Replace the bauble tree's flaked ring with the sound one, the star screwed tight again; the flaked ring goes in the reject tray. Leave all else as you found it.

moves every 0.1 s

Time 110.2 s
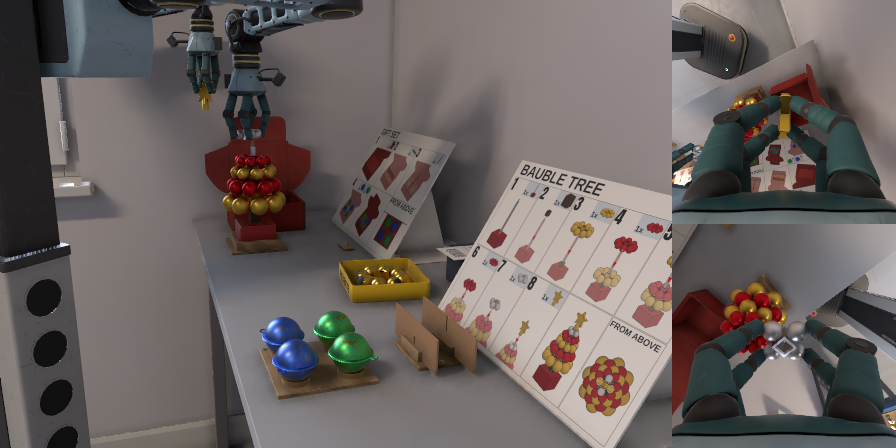C515 R453532577500600499462499408041t518472630i519529631m481528631r481472631e500466518 L418510632500600500513500599005t519512630i519491630m481489630r481510630e347470608

R498497548501504500500
R499500539
R499501527501502499500
R500501514
R500501506
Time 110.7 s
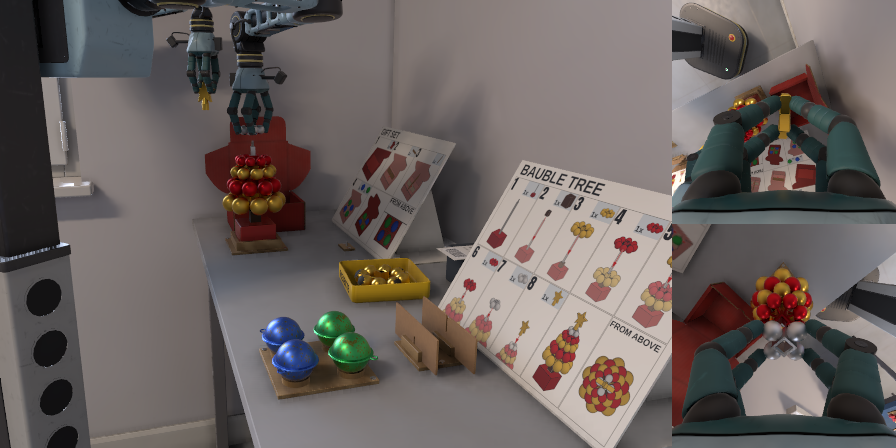C515 R453532593500600499458499409041t518472630i519529631m481528631r481472631e492466528 L418511632500600500513500599005t519512630i519491630m481489630r481510630e347470608

hold
hold
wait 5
R500499498
hold
hold
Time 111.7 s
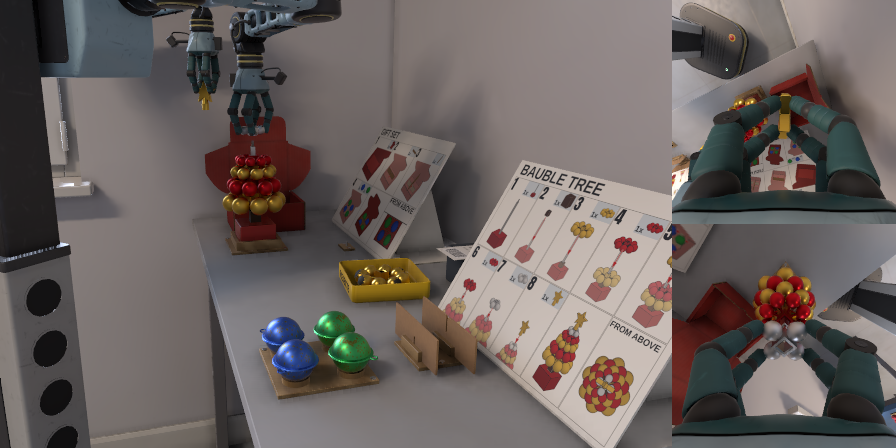C515 R453532594500600500458500409041t518472630i519529631m481528631r481472631e491467528 L418510632500600500513500599005t519512630i519491630m481489630r481510630e347470608

hold
R500503498
R500508498500501500500
R500512498
R500513498
R500514499
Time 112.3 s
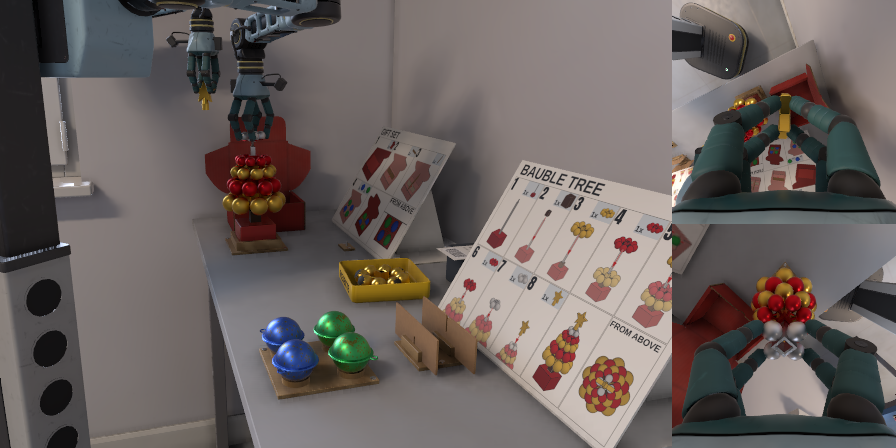C515 R453536593500600499457500410041t518472630i519529631m481528631r481472631e491468528 L418510632500600500513500599005t519512630i519491630m481489630r481510630e347470608

R500514499
R499514499
R499514498
R500514498
R500512498
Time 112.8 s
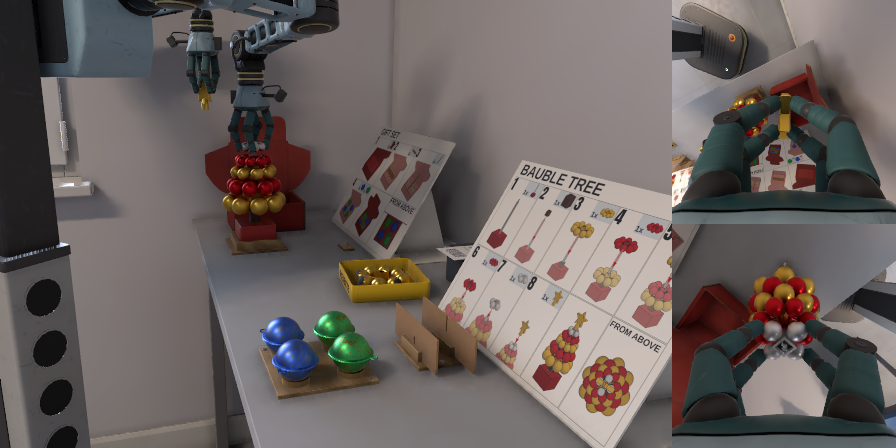C515 R453542593500600500457500410041t518472630i519529631m481529631r481472631e491471528 L418510632500600500513500599005t519512630i519491630m481489630r481510630e347470608

R500508499
hold
hold
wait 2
Rt500506499i500490498m500491498r500509498
Rt500499500i500499500m500499500r500499500
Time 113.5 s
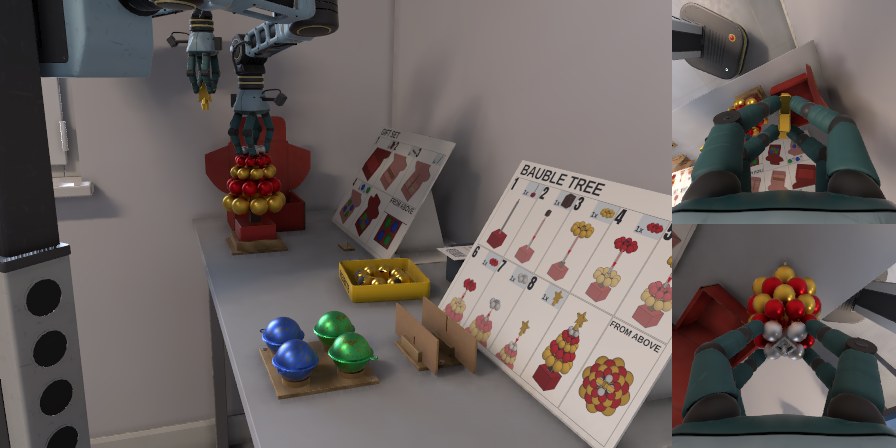C515 R453544593500600500457500410042t519472631i519530631m481529631r481472631e490472529 L418510632500600500513500599005t519512630i519491630m481489630r481510630e347470608

Rt500498500i500502500m500502500r500498500
Rt500496500i500504500m500504500r500496500
Rt500496500i500504500m500504500r500496500
Rr500497500
R500499498i500501500m500502500r500498500
Rt500499500i500501500
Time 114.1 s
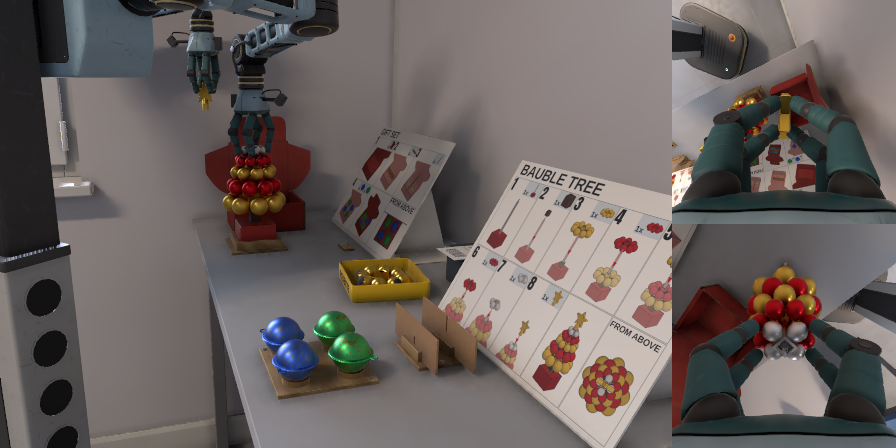C515 R453544593500600500457500410051t519467631i519534631m481533631r481467631e490472529 L418510632500600500513500599005t519512630i519491630m481489630r481510630e347470608

R500495498t500488500i500511500m500512500r500488500
R500489499t500476500i500523500m500524500r500476500
R502478498i500522500m500522500r500478500 L502499496500499500500
R506466496t500487500r500485500 L506499492500497500500
R517460490 L514499483500492500500
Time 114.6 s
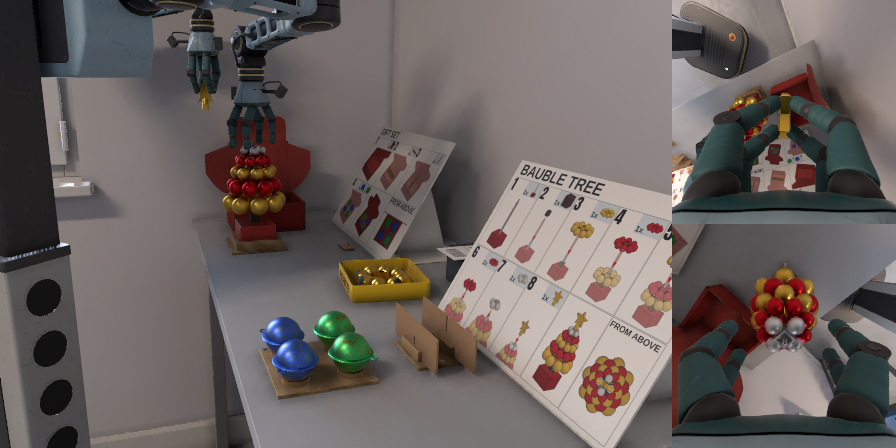C515 R454538593500600500457500410096t519443631i519556631m481556631r481445631e492469528 L419510631500600499512501599005t519512630i519491630m481489630r481510630e347470608

R533463483 L524499471500486500500
R547469476 L534499461500480500500
R557473471 L542499453500476500500
R561476469 L545499449500474500500e538494492
R562477469e523489457 L546499448500474500500
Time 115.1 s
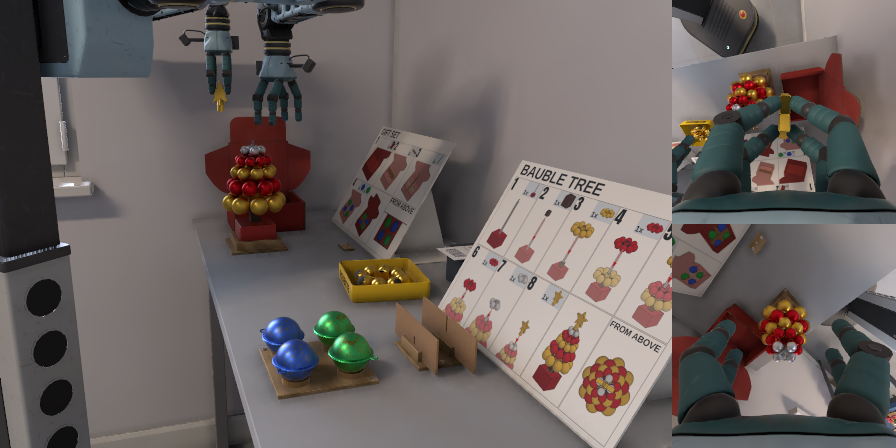C515 R472524584500600500457500410100t519442631i519558631m481558631r481442631e502463514 L432510616499600500484500599005t519512630i519491630m481489630r481510630e358471606

R559478470 L544499449500474499500
R556478472 L543499450500474499500
R547482476 L538505455500477499500
R535486482 L530512464500481499500
R521491489 L520521476500487499500
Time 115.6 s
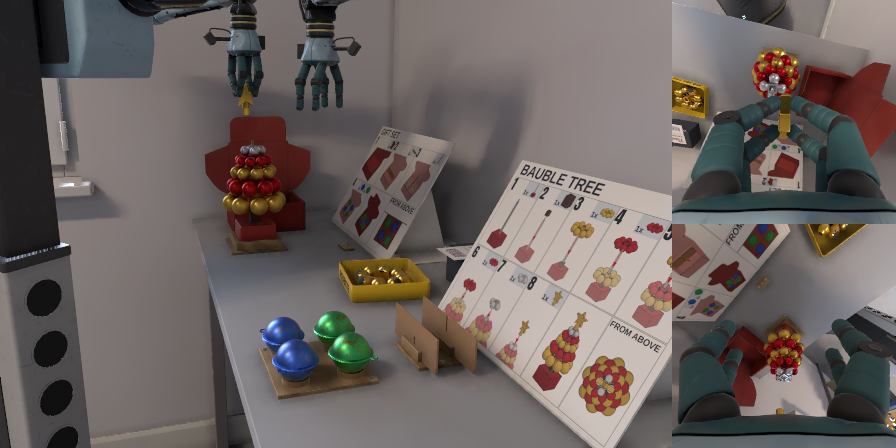C515 R494516573500600500457500410100t519442631i519558631m481558631r481442631e509460498 L450512596500600500451500587005t519512630i519491630m481489630r481510630e374469599

R509495495 L510528487
L503529495
L499525498
R499499499500501500500 L498518499
L498509499500500500500
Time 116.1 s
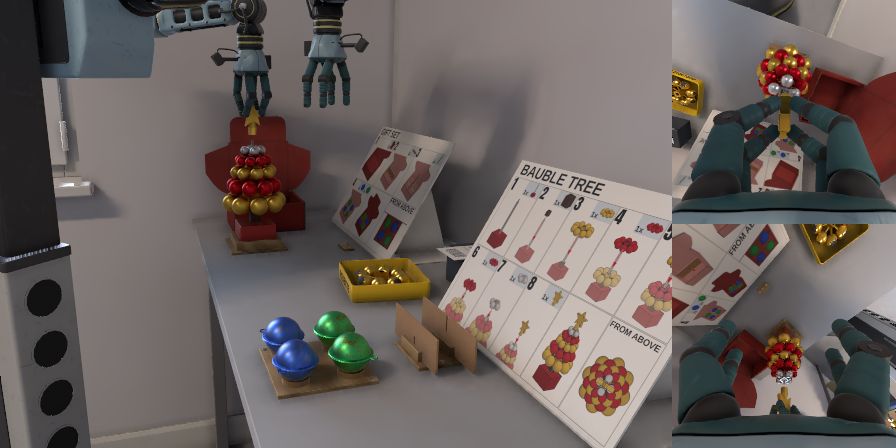C515 R497515572500600500457500410100t519442631i519558631m481558631r481442631e509460496 L453523593500600500446500584005t519512630i519491630m481489630r481510630e377474598

hold
hold
hold
hold
hold
R498499500
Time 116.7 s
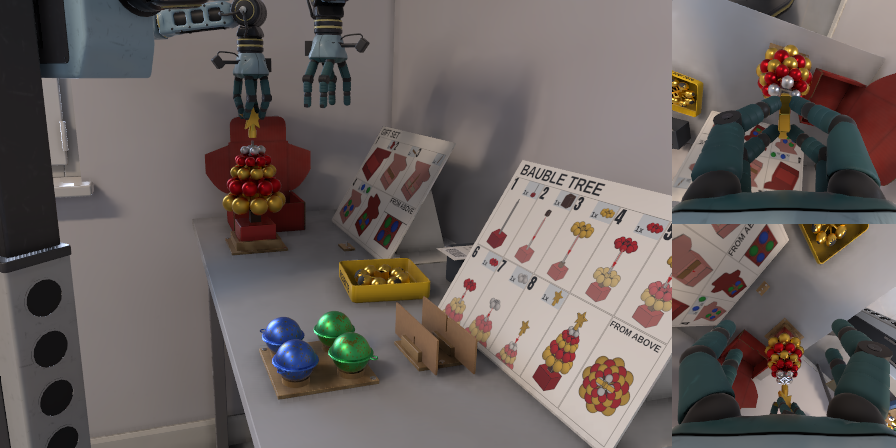C515 R497515572500600500457500410100t519442631i519558631m481558631r481442631e509460496 L453524593500600500446500584005t519512630i519491630m481489630r481510630e377474598

R497499500 L498499500
L497499500
R497499500
hold
L498500500
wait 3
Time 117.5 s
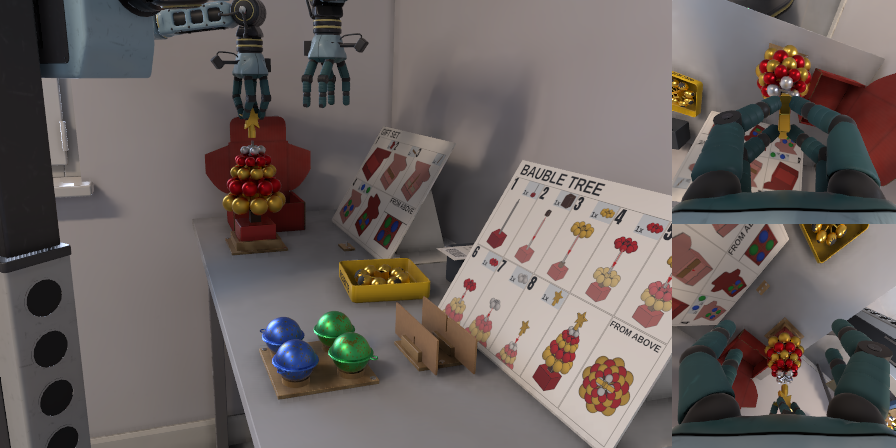C515 R497515572500600500457500410100t519442631i519558631m481558631r481442631e509460497 L453524593500600500446500584005t519512630i519491630m481489630r481510630e376474598

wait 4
L499500499
L499502499
L499503499
L499505499
L499505499
L498506499
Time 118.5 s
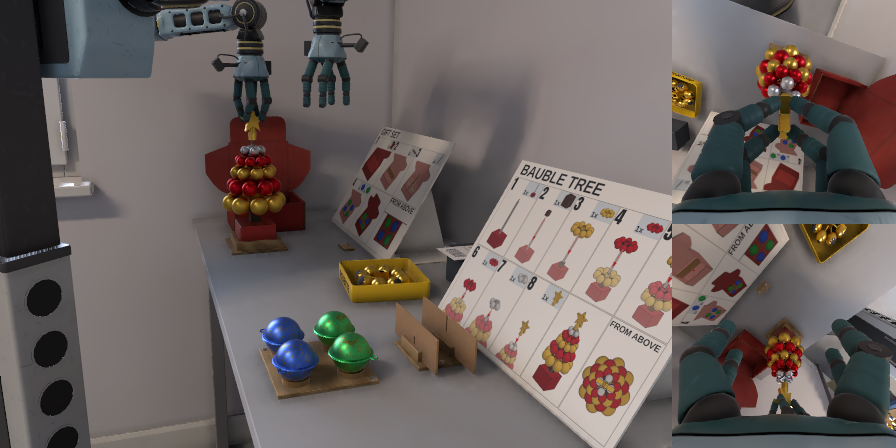C515 R497515572500600500457500410100t519442631i519558631m481558631r481442631e509460497 L453525593500600500446500584005t519512630i519491630m481489630r481510630e377475598

L498506500
L498506500
hold
L499502499
hold
